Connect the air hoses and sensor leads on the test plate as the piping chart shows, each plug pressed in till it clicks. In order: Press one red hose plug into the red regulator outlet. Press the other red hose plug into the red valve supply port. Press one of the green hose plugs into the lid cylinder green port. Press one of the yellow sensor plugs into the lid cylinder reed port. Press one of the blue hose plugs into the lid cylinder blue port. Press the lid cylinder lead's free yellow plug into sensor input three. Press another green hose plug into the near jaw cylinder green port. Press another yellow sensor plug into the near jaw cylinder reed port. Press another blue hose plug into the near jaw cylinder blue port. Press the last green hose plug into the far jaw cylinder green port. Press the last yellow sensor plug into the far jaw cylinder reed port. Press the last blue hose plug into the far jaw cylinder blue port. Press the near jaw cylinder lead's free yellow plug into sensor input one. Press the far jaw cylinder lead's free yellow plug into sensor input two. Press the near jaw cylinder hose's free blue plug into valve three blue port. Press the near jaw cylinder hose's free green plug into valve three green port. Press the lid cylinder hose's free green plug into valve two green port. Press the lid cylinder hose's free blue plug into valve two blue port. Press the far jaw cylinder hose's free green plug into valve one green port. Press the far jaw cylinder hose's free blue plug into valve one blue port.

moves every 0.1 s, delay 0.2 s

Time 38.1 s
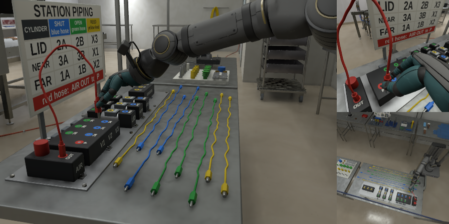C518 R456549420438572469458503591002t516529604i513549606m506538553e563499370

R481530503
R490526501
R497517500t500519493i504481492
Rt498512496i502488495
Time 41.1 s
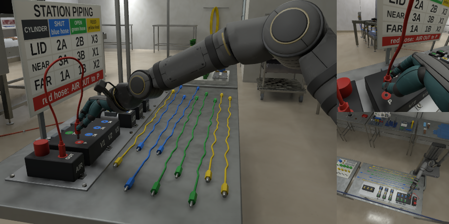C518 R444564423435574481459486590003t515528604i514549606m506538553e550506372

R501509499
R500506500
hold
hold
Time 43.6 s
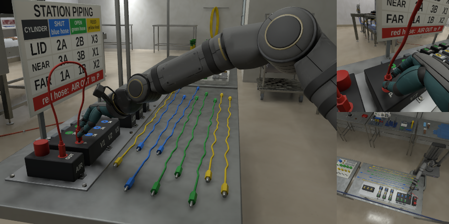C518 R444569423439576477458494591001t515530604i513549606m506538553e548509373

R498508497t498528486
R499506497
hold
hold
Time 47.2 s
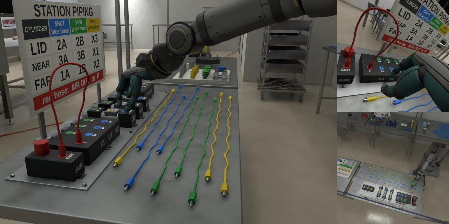C518 R475548412468595495438483576012t513522604i512557605m505537561e570489355

R522500484508494490500
R516502488505496493500e506497481
R514501490504497494500
R514498490505497495500
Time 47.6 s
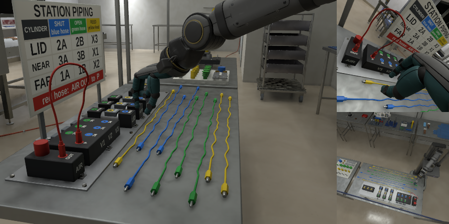C518 R485546406480598506430482569012t513522604i512557605m505537562e573484339

R515496489506496495500
R515496488506496494500
R511497492504497496500
R506498496
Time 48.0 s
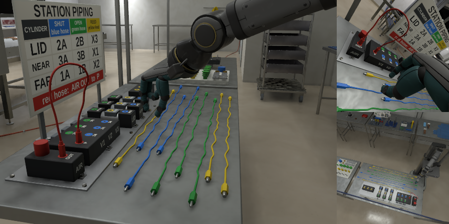C518 R491546402487598512425482564012t513522604i512557605m505537562e578483337

R501500499
hold
hold
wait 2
R499494503503498498500
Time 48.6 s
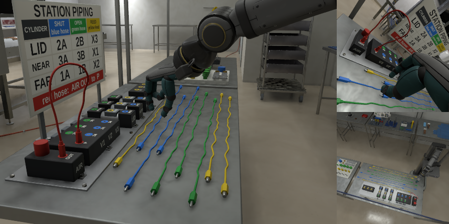C518 R494546400489598514424483562012t513522604i512557605m505537562e583484337

R499479510509495493500e495498495
R499456517519489486500e491498491
R501434522527485478500e487497488
R502420521531482472500e486498488
R504417516530482470500e484498490
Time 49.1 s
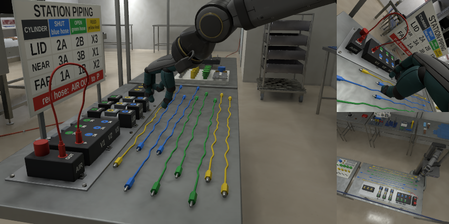C518 R494540403495597523419482556012t513522604i512557605m505537562e581483335

R505426509526483472500e484499493
R505444504519487478500
R503467502511493486500
hold
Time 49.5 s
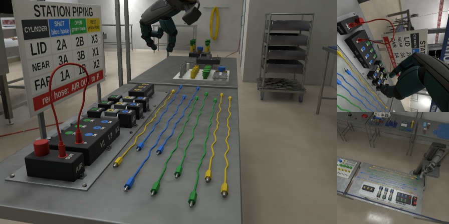C518 R496511410516580557405496532012t513522604i512557605m505537562e576483331

hold
hold
hold
hold
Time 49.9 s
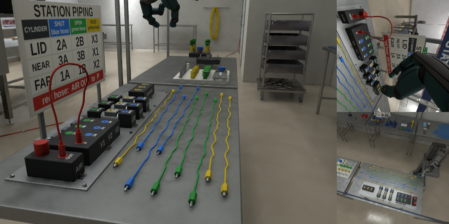C518 R497503411522572566404505526012t513522604i512557605m505537562e575483331

hold
hold
R499500501
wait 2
R499501500
R499505500e500505499
R499512500e500512499
R500520501e500520499
R500527501e501524500
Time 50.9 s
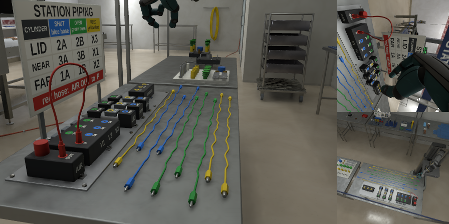C518 R497503411522572566404505526012t513522604i512557605m505537562e574483331

R500531501e501526500
R499531500e501526500
R499528500e500526500
R499526500e500526500
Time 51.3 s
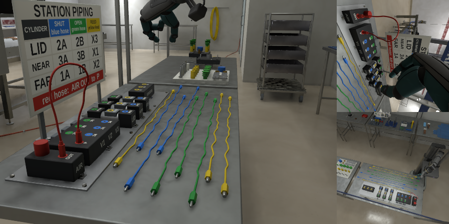C518 R497510411522572566404505526012t513522604i512557605m505537562e575490331

R500525501e500526500
R500526501e500526500
R500525500e500526500
R499526500e500526500
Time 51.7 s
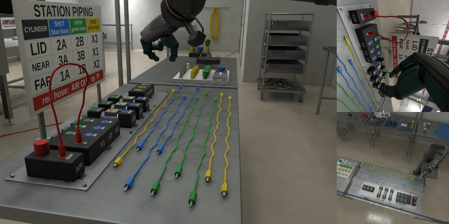C518 R497521411522572566404505526012t513522604i512557605m505537562e575500331

R499525500e500526500
R499525501e500526500
R499525501e500526500
R500525500e500526500
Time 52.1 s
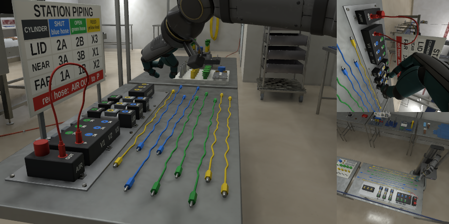C518 R497531411522572566404505526012t513522604i512557605m505537562e575509331

R500521500e499526500
R500515500e499521500
hold
hold
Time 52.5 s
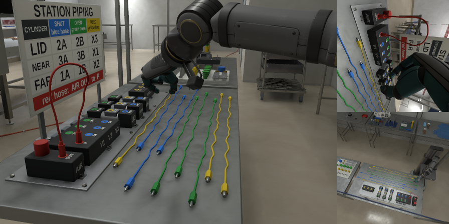C518 R497539411522572566404505526012t513522604i512557605m505537562e575518331

hold
hold
hold
hold
B500496500
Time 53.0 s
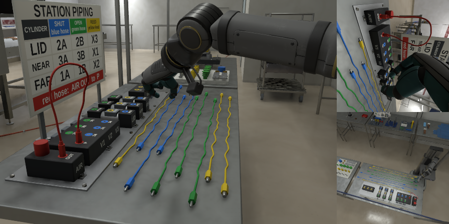C518 R497541411522572566404505526012t513522604i512557605m505537562e574521331

B500489500
B500481500
B499473500
B499466500
R500500502 B499459500
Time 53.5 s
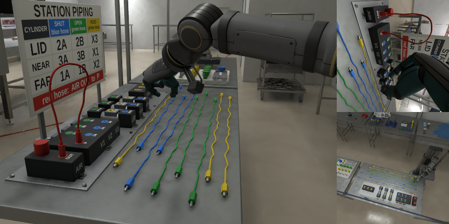C518 R497541413522572566404505526012t513522604i512557605m505537562e575521335

B499453499
B499447499
B499442499
B499437500
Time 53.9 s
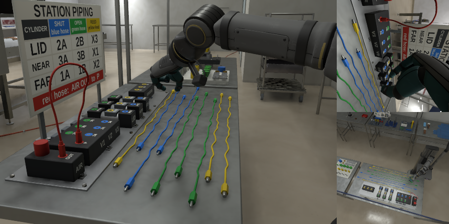C518 R501541430522572566404505526012t513522604i512557605m505537562e578521350

B498433500
B498429500
B498425499
B499423499
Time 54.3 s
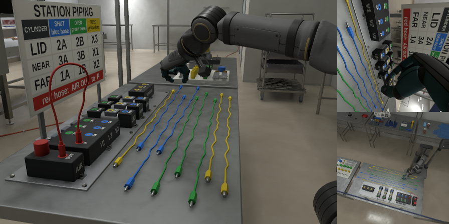C518 R505541450522572566404505527012t513522604i512557605m505537562e584521374

B499421499
B499421499
B498421499
B498422500
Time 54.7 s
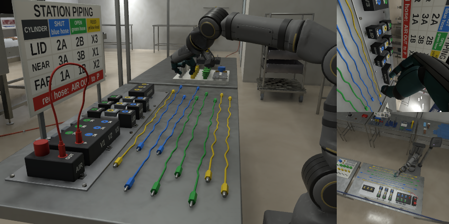C518 R512541480522572566404505527012t513522604i512557605m505537562e590521403

B498422500
B498424500
B498427499
B499431499
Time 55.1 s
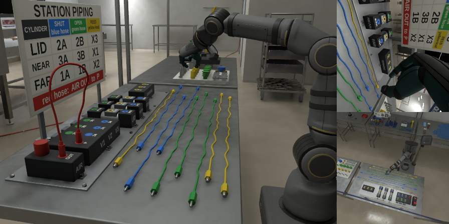C518 R520541515522572566404505527012t513522604i512557605m505537562e597521434

B499436499
B499440500
B499445500
B499451500
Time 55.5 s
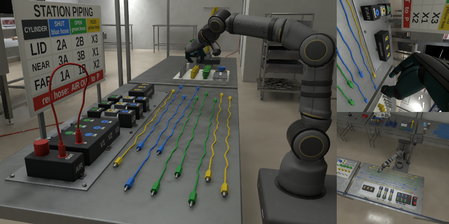C518 R525541539522572566404505527012t513522604i512557605m505537562e603521461

B499458499
B499464499
B499471500
B500479500
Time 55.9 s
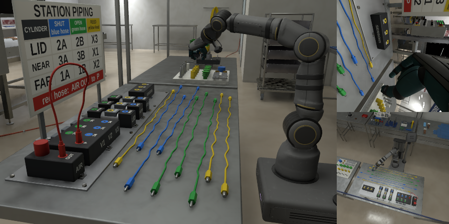C518 R531541562522572566404505527012t513522604i512557605m505537562e607521481

B500486500
hold
hold
hold
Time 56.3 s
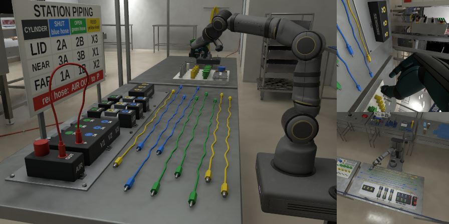C518 R533541571522572566404505527012t513522604i512557605m505537562e609521490

hold
hold
R499509500
R498520500
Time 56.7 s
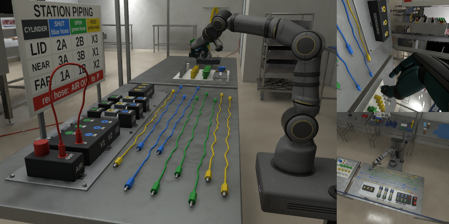C518 R533541571522572566404505527012t513522604i512557605m505537562e609521491

R496534499500499500500
R496543499
R495550499
R496552499
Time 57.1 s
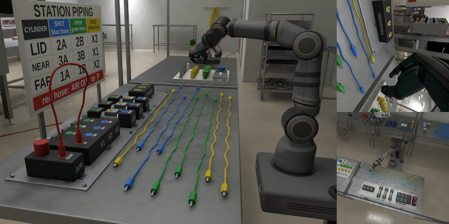C518 R532549571522572566404505527012t513522604i512557605m505537562e610521490

R496550499500499500500
R498546499
R499537499
R499528500
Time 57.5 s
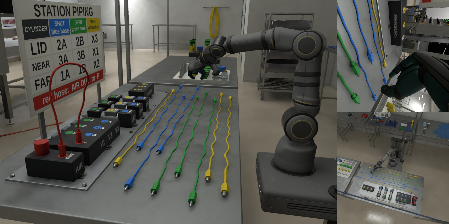C518 R531564571522572566404505526012t513522604i512557605m505537562e610521490

R499516500
hold
hold
hold
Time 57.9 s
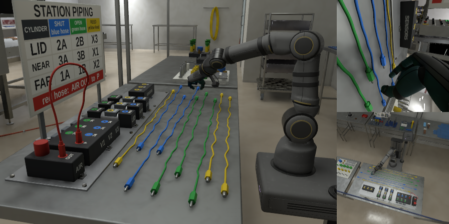C518 R530575571521572566404505526012t513522604i512557605m505537562e608521491

R499508493500498499500t500502500i501498500
R497517486500496499500t500507499i501493499
R496525482500495499500t500501500i500499500
R497526485499495500500t501508498i501492498
R498521494t500498501i500502501
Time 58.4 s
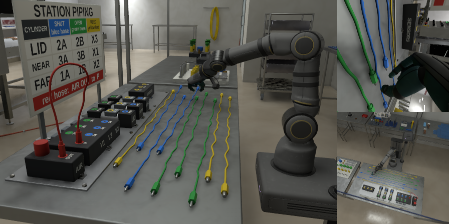C518 R530578568520572567403505524009t513524604i513555605m505537562e609521490

R500514504
R501507512i499504501
R503503515
R503503513
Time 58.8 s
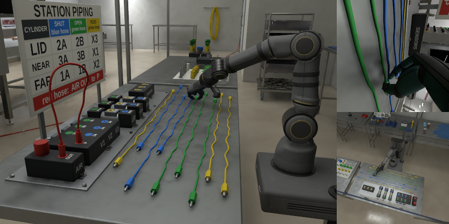C518 R529585565517572567402506519005t513527604i513552605m505537562e608521490

R502504511
R501504507
hold
R501504503500501499500
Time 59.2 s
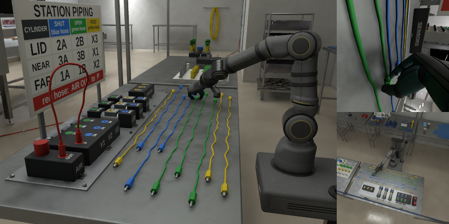C518 R530587569517572567402505519009t513524605i513554605m505537562e606521491

Ri500502501
hold
Ri500503501
Rt500504500i500499501
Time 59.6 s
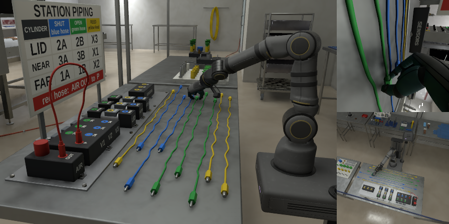C518 R530587570517572567402505519009t513524605i513554605m505537562e606521491

Rt500506500i501495500
Rt500506500
Rt500502499
Rt501509497i502490497m500500499
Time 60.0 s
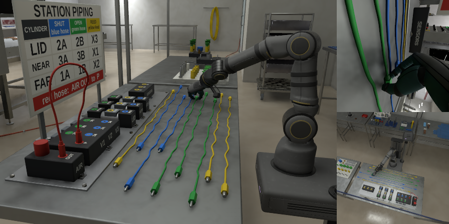C518 R530586570517572567402505519005t513527605i513553606m505537562e606521491

Rt501518493i503482493m500500497
Rt502523490i504476489
Rm500500497
R502502502t502520492m500500497
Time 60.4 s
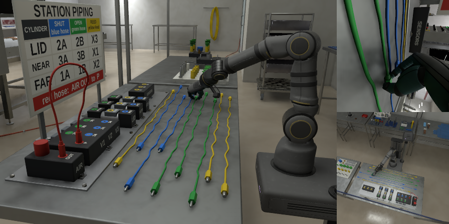C518 R530587570517572567402505519002t513530604i513551606m505537560e606521491

R501493500
R499482497498501499500i503476489m500500497
R490468490495501502500
R481461483491503504500t502514495i501483494m500500498
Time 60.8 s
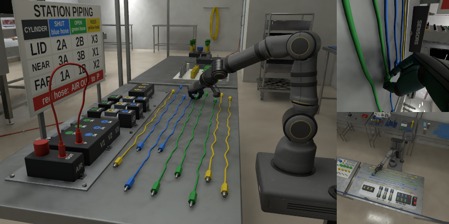C518 R530585570518572567402505520001t513530604i516551605m505537557e606521491

R472464478486504507500t501509497i501490497m500500498
R467472474483506509500m500500498
R464478472481506510500t501510497
R463479472481507511500m500501498
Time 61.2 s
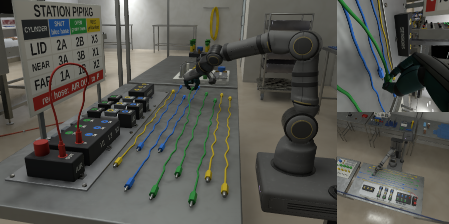C518 R525574565516578560403503523002t513529604i514550606m505537555e607521491

R462479472481506511500t501513496i502487496m500501499
R462480472481507511500t501512496i502489496
R463481472481506511500t501514495i502487495
R463481473481507511500t501516494i502484494
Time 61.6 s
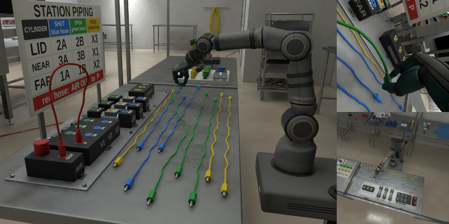C518 R512567555510592539405497530003t513528605i513550606m505538553e601522492

R463481472481507511500t502518493i503482493
R462482471481507511500t502520492i504481492
R461485470481506511500t502522491i504479490
R459487469481506511500
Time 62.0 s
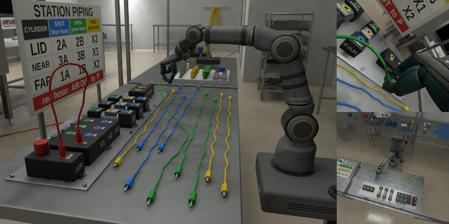C518 R497559542498599513409493541003t514529604i514550605m505538553e593523493

R458489468480506511500
R456491466480506511500
R455493464481507512500
R453496462481507511500
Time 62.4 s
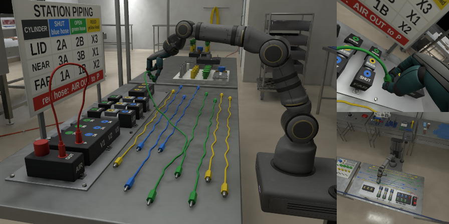C518 R484555532488599493413492548002t514529604i514549605m505538553e585526494

R452498461481507511500
R451500461481506511500
R451502461482506511500
R452503461482506511500
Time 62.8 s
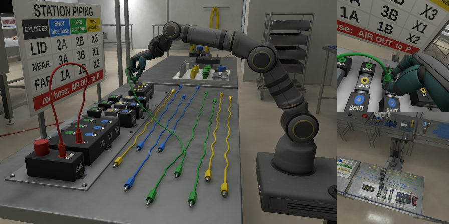C518 R465553516472591470419494558002t514529604i514549605m505538553e575531494

R452504461482506511500
R454506462483506510500
R460514468487505508500
R469522475491503506500
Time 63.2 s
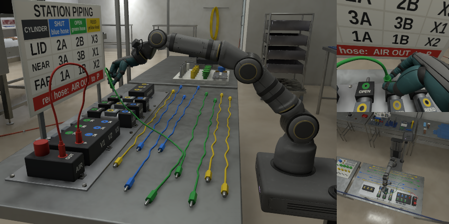C518 R448554501459578454424498565002t514529604i514549605m505538553e564540493

R480526484495502504500
R489524491497501502500t502520492i503483493
R495516496t501513495i502489496
Rt501511496i500492497
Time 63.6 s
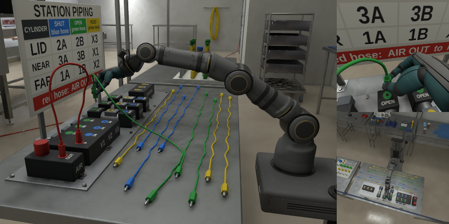C518 R437561492452570447426500568002t514528605i514549605m505538553e556548491

Ri498491497
hold
hold
hold
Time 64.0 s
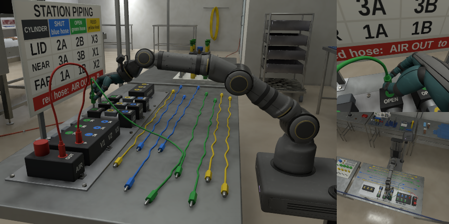C518 R437564491452570447427501568003t513529604i514550606m505538553e556549490

hold
R501499501
hold
hold
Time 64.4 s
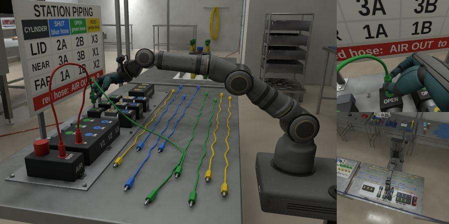C518 R437564491452570447427501568003t513529604i513551606m505538553e556549490

hold
hold
hold
R501499501
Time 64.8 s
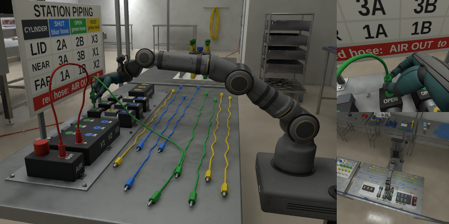C518 R437564491452570447427501568003t513529604i513551606m505538553e556548490

hold
hold
R500502501
R500505501
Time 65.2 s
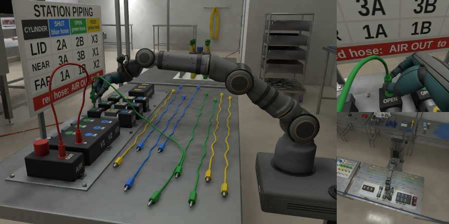C518 R437564491452570447427501568003t513529604i513551606m505538553e557548490

R500507501
R500507501
hold
R500502501
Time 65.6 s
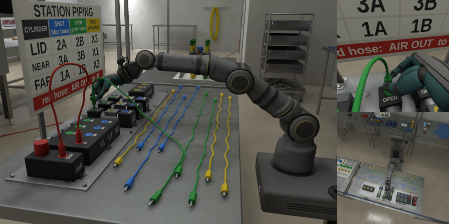C518 R437566492452570447427501568003t513529604i513551606m505538553e557548490

hold
hold
hold
hold
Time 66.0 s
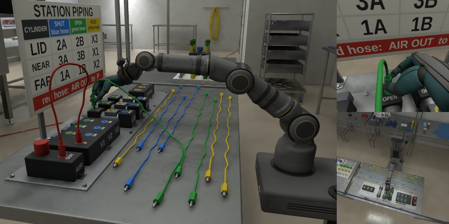C518 R437567492452570447427501568003t513529604i513551606m505538553e557548490

Rt501509497
hold
Rt502512496i502487495
R501501500500500501500t502513496i502486495
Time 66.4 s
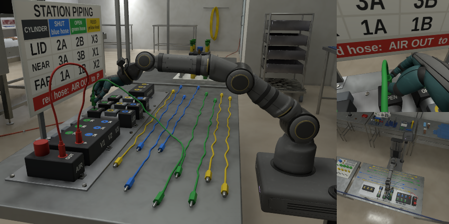C518 R437567492452570447427501568003t513529604i513551606m505538553e557548490

R501503500501500501500t501514495
R501506500501500501500t501514495i502486495
R501509500501500501500
R500512499t501517494i503483493
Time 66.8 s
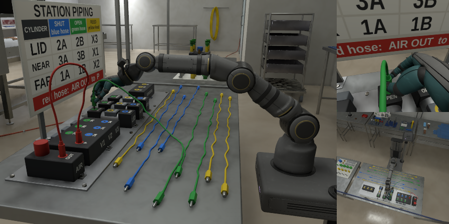C518 R437567492451570448427499568003t514529604i513550605m505538553e558547490

R500514499t502520492i504480491
R499514499t502523490i505477489
R500516499t501526488i505475488
R500515498t500528486i505473486
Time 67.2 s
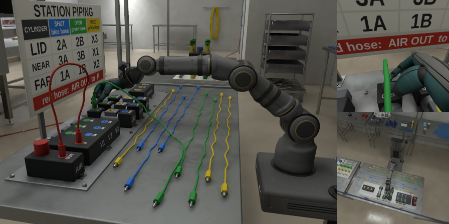C518 R437569492450569448427498568002t515529604i513549605m505538553e559545489

R499514497t499529485i506472484
R499513497t499529486i506471484
Rt499528486
hold
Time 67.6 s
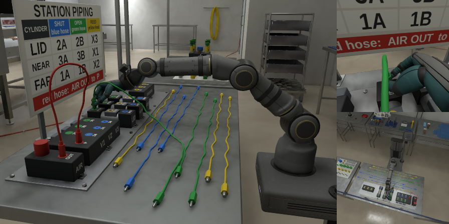C518 R437570492449569448427497568001t518530604i514550605m505538553e559545489

R500509498
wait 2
R500508498
R500503499
R500498501
R500496501
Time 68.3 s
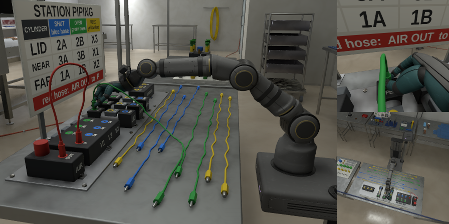C518 R437571492449569448427497568001t518531604i513550605m505538553e559545489

R501496501
hold
hold
R501498501t500522490i505477489
